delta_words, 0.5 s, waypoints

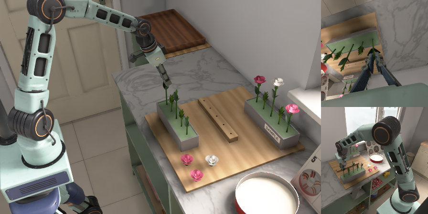R -23 839 1186, 31 94 10, -37 2 93, 8. Base. Camera 1042, -4 64 77, 100 6 0

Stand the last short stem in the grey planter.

R down 16 close 1 B500500500
